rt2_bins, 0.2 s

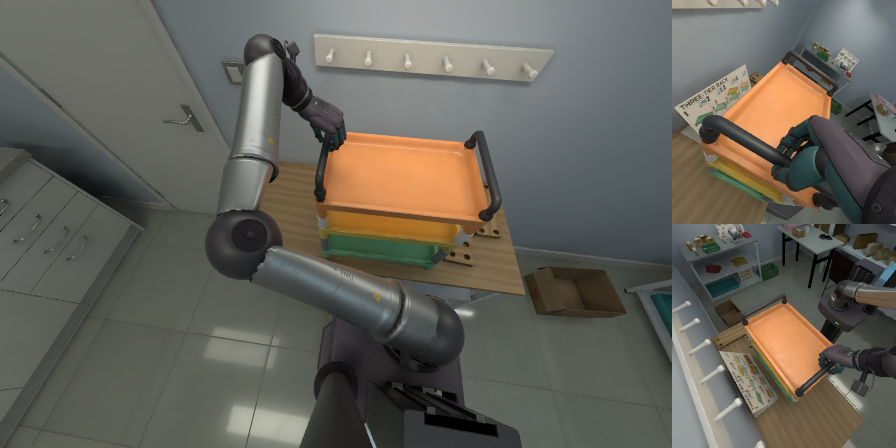R 502 256 529, 13 4 -99, 4 -100 -3, 17, tips 15 29 125, 21 61 125, 5 61 125, -12 61 122, -27 58 109. Base. Camera 7 166 958, 48 6 -88, 14 -99 0

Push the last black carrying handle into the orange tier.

0 128 128 121 128 128 128 248 128 128 128 128 128 128 128 128 128 128 128 128 128 128 128 128 128 128
